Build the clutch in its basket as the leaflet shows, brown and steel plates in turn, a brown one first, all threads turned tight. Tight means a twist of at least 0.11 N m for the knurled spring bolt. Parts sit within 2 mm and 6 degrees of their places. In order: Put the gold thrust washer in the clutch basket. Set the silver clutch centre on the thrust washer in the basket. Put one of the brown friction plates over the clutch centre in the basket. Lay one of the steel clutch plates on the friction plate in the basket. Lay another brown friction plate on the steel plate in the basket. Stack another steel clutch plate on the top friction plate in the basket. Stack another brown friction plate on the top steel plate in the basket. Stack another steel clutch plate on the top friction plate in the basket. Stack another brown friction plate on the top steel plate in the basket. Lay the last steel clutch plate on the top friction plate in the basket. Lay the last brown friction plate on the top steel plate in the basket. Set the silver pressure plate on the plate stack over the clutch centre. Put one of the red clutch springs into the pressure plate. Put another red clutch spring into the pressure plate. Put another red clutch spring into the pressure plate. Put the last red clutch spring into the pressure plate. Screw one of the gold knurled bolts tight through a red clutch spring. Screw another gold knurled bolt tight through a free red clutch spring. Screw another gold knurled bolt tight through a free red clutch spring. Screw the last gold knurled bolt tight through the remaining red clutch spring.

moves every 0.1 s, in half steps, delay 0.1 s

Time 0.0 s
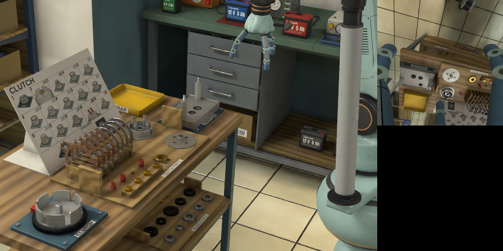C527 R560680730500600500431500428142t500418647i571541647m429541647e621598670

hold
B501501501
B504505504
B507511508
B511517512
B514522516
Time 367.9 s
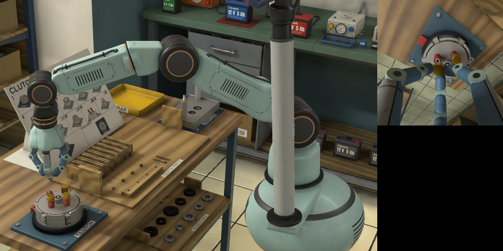C527 R412724612501600500596500472013t500479646i512508645m493505644e496643626

R496516498500462500500t500514493i490484491m501498499
R500520500
R500514502500498502500
hold
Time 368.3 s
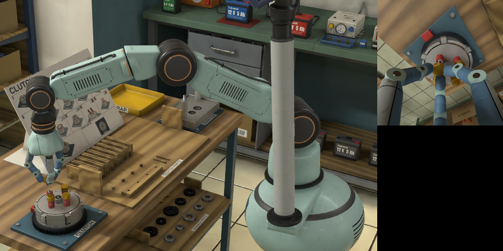C527 R412727612500600500599500489013t500479646i512508645m493505644e495645626

R500500500
Rt501515493m500497499
hold
hold
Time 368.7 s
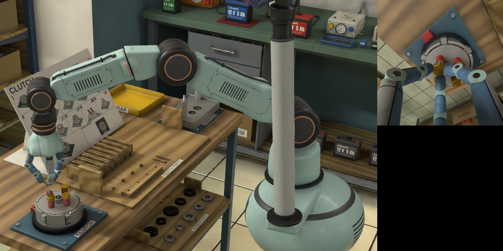C527 R412727612500600501599500489013t500479646i512508645m492504644e495644626

R502504498498498500500
R504510498t501515493m500498500
R506514498
R506514498
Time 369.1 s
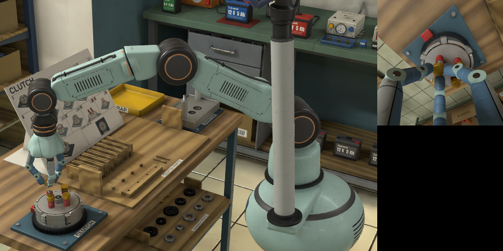C527 R413729611500600500599500490013t500479646i512508646m491504644e496644626

R504512496
R502510496
R502506496
R500504498
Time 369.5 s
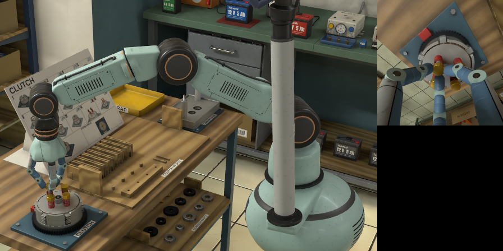C527 R413731611500600500599500490014t500479646i512508645m491504644e496644626

R500510500
R500514500
R500514500
hold
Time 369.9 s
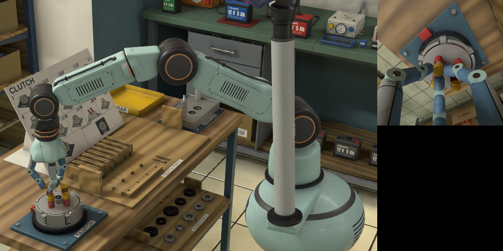C527 R413731611499600500599500490013t500479646i512508645m491503644e495644626

Rt501515493m502500500
hold
R500510498
R500500500
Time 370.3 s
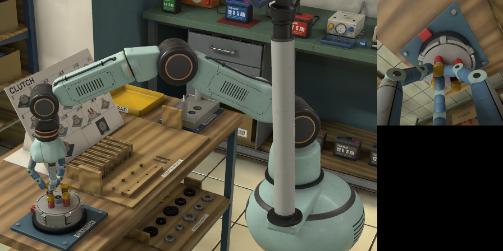C527 R413731611499600500599501490013t500480646i512508645m491504645e495644626

R502488500
R500478500
R500474500
R500484500
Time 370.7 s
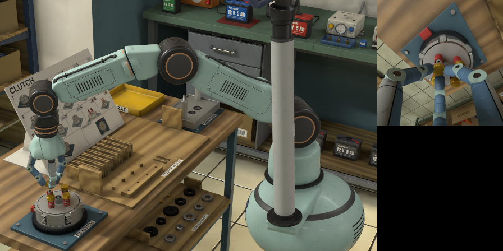C527 R413728611500600500599500490014t500480646i512508645m491504645e496643626

R500494500
hold
hold
R500504502
R500510502
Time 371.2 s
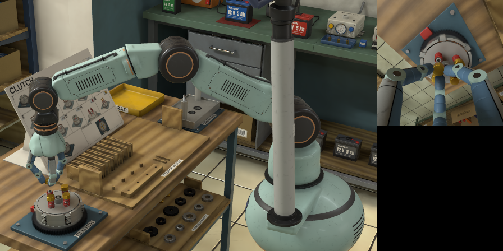C527 R413727611500600500599500490014t500480646i512508645m491504645e496643626

R498514502
R498516502
R500514500500502502500
R502510496
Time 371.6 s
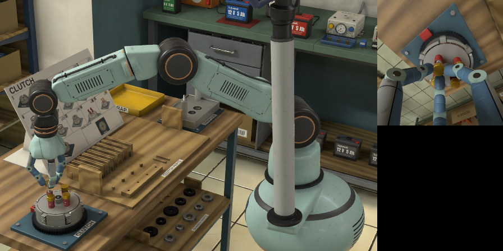C527 R413730611500600500599500489014t500480646i512508645m491504645e496644626

R502506496500500500500
R500504498
R500508500
R500512500
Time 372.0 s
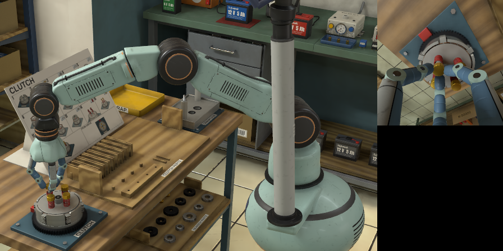C527 R413731611500600500599500489014t500480646i512508645m491504645e496644626

R500512500
hold
hold
R500498500
